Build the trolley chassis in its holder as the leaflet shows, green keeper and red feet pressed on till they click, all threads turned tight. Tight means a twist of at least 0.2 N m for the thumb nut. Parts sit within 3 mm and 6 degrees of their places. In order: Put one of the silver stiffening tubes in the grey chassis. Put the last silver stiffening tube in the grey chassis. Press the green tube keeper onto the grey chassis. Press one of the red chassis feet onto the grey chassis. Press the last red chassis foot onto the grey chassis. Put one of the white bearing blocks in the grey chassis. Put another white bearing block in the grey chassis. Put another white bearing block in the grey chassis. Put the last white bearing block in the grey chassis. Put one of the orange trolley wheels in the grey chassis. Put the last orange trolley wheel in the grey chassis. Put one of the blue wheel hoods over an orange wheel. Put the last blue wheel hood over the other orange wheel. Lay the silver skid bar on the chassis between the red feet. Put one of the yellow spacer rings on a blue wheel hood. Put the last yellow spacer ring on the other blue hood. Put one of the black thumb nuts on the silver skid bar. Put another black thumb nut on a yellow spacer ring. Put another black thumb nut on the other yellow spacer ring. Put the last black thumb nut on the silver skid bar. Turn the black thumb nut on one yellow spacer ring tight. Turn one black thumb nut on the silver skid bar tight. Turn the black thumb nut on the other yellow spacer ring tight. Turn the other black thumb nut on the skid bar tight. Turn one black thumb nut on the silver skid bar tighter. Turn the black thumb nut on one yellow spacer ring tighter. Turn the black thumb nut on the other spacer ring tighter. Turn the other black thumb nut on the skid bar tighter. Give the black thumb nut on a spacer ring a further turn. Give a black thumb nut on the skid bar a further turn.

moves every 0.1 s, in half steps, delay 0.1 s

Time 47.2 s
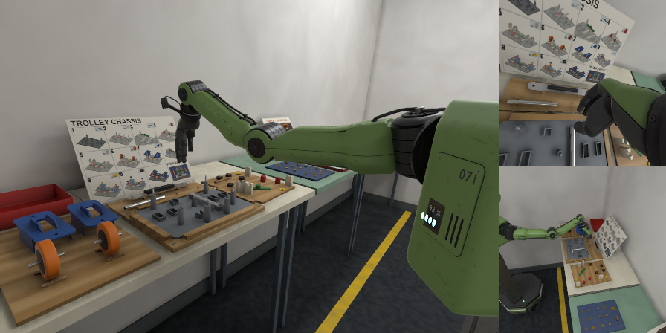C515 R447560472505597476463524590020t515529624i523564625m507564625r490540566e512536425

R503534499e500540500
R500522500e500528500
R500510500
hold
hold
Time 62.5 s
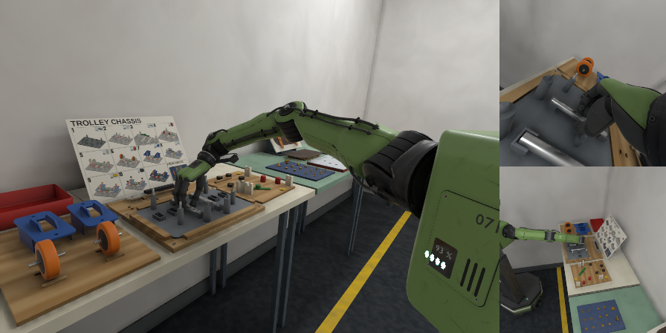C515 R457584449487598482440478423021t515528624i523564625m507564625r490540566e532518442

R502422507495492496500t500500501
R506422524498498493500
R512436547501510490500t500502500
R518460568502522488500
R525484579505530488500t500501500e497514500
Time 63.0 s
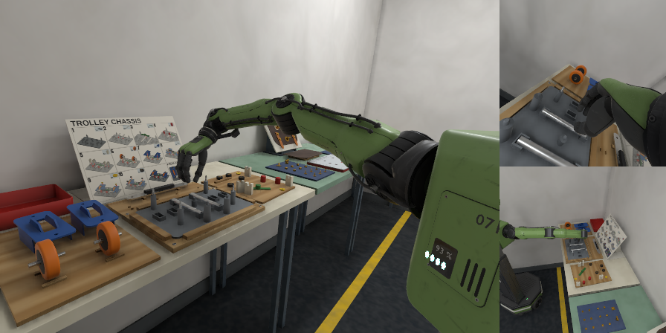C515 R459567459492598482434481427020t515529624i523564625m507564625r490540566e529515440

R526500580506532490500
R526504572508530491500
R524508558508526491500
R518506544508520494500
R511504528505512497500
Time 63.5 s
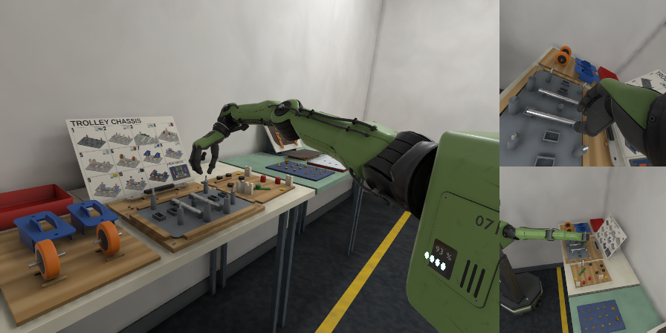C515 R466568477497599489416491446020t515529625i523564625m506564625r490540566e529519441

R504500511
hold
hold
R500500500
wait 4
B500500496
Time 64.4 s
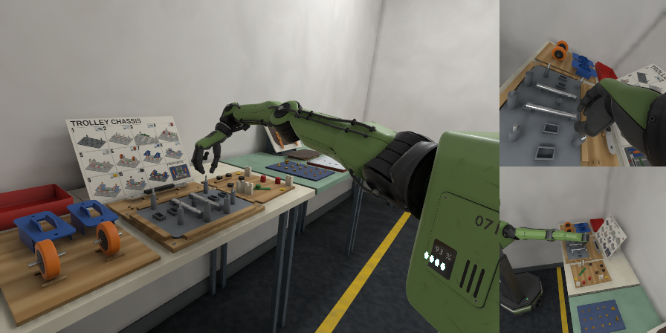C515 R467568478497599490415492447020t515529625i523564625m506564625r490540566e529519441

B500500482
R503498500 B500500464
R506498502 B500500449
R506500502 B500500442
B500500442
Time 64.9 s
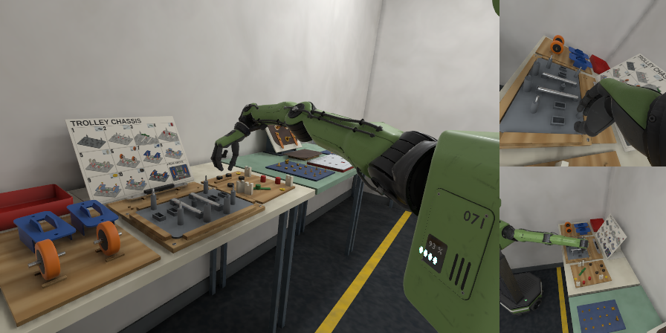C515 R490568495496599491409492460020t515529625i523564625m506564625r490540566e546520449

B500500449
B500500463
B500500481
R495500497
hold
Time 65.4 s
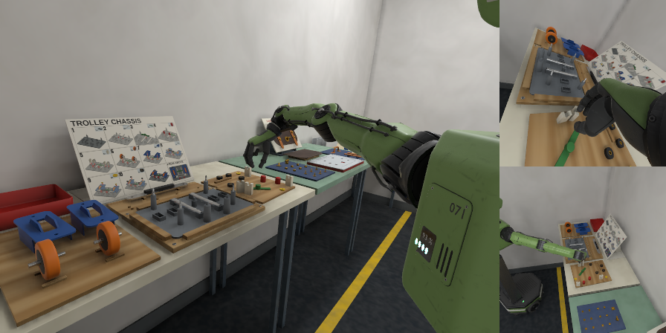C515 R510568506494599491405492471020t515529625i523564625m506564625r490540566e560520454

R496498498
hold
hold
hold
R511500519504512495500t500494500i500506500m500506500
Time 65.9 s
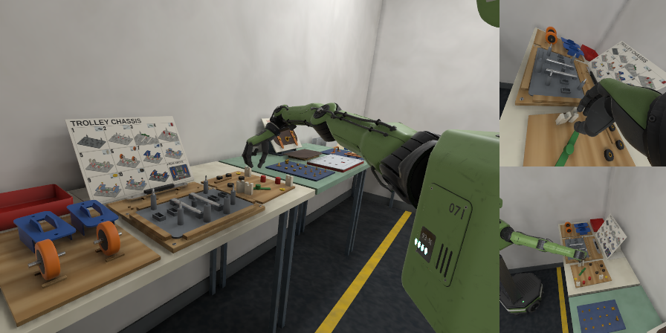C515 R509568505494599491405492471020t515529625i523564625m507564625r490540566e560519454

R522506537507522490500t500492500i500508500m500508500
R522524537509522491500m500506500
R517540530507516495500t500497500
R509542518504510497500
R502534505501504498500
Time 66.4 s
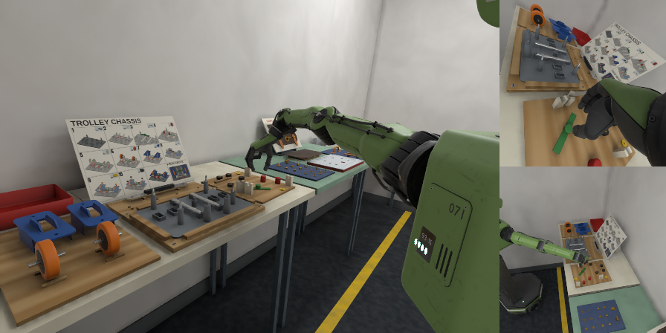C515 R514575514500600497401499486035t515522625i523572625m507572625r490540566e561523454

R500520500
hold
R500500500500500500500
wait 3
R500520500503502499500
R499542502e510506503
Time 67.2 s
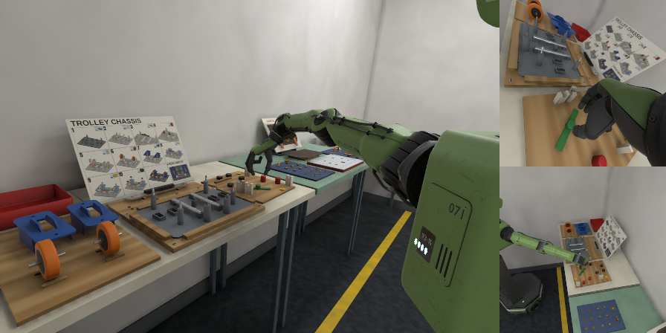C515 R514578514500600498401500487035t515522625i523572625m507572625r490540566e562522454

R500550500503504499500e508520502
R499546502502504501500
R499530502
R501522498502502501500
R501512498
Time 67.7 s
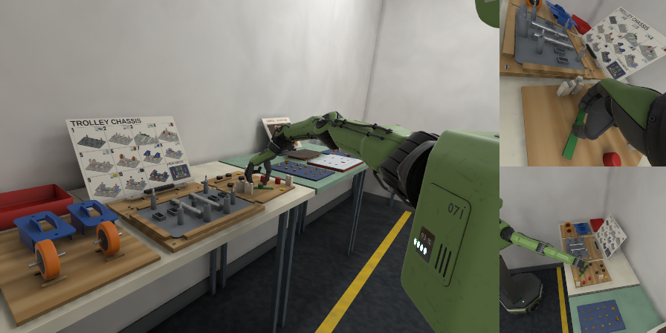C515 R514590514500600500400500490035t515521625i523572625m507572625r490540566e564526455

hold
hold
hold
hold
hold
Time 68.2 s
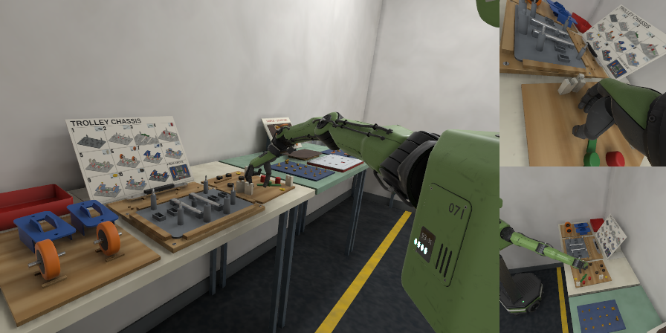C515 R514590514500600500400500490035t515521625i523572625m507572625r490540566e564526455

R499482502500498500500
R500462500497496501500
R498452499
R498454499498498499500
R499462497498498499500
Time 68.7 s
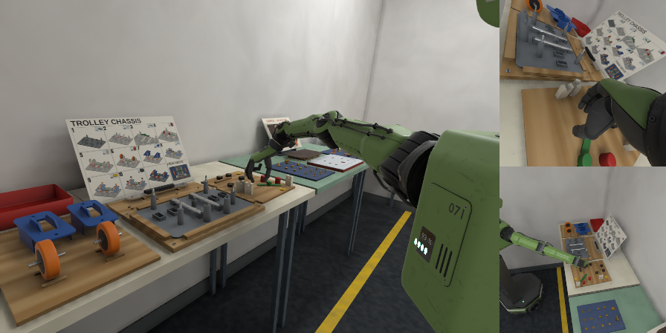C515 R514582514500600499401500488035t515521625i523572625m507572625r490540566e562524454

R501470498498498499500
R501482498
hold
hold
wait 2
R500478500
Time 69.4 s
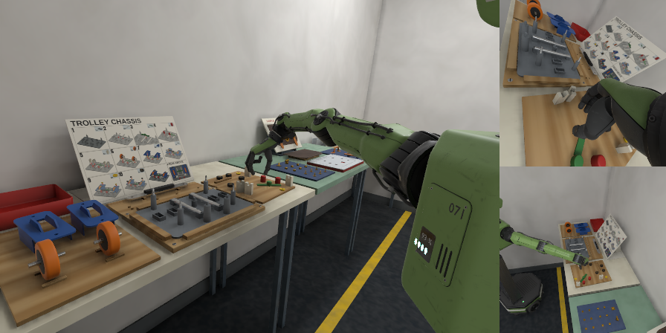C515 R514577514500600498401500487035t515521625i523572625m507572625r490540566e561523454

R498458499500498500500
R487456489499494502500
R478466481499490502500
R475480479499488502500
R478492481499490502500
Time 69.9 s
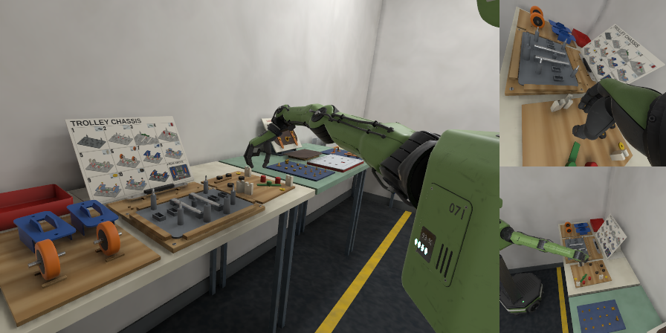C515 R510568511499600497402499481035t515521625i523572625m507572625r490540566e558520453

R488498488
hold
hold
B500500499
B500500494
B500500484
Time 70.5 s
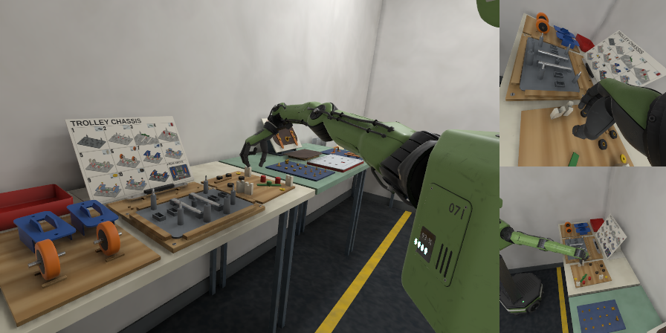C515 R509568510499600497402498479035t515521625i523572625m507572625r490540566e558519453

B500500471
R504500500 B500500459
B500500450
B500500442
R503500499 B500500435
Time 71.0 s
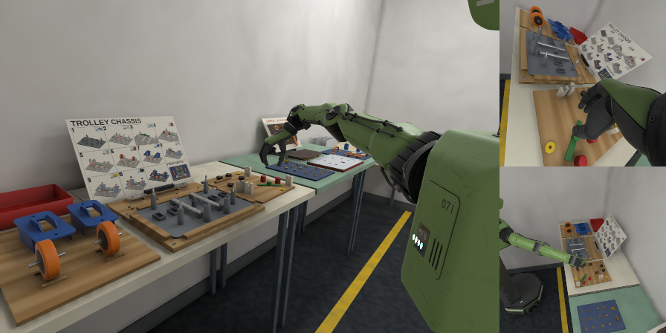C515 R536568520499600497400498493035t515521625i523572625m507572625r490540566e579519457

B500500429
R502498500 B500500425
B500500423
R500498498 B500500423
B500500425
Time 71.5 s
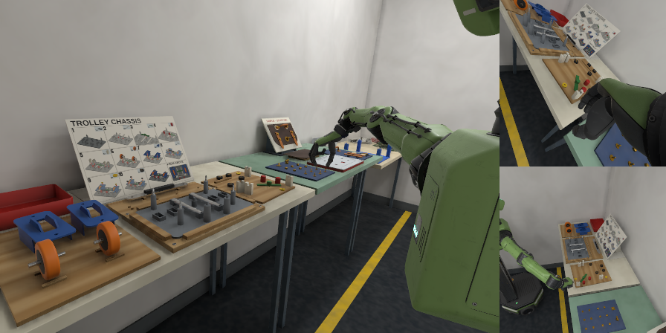C515 R591568528498600498402498521035t515521625i523572625m507572625r490540566e616519456

B500500430
B500500435
R498500500500500500500 B500500442
B500500451
B500500461
